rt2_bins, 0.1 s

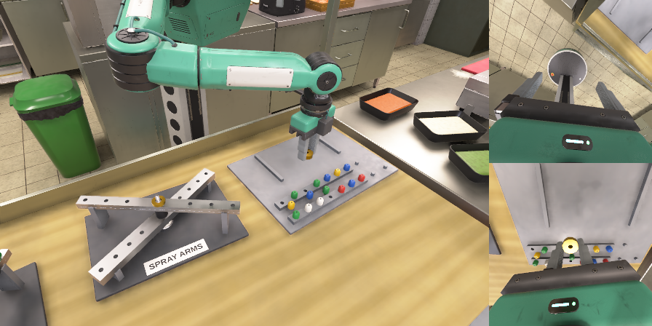R 634 -325 93, 1 0 -100, 23 97 1, 29. L 370 26 353, 1 0 -100, 0 -100 0, 110. Base. Camera 823 -899 549, -42 64 -65, 83 56 1

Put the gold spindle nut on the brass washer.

0 119 112 131 128 128 128 255 128 128 128 128 128 128 0 128 128 128
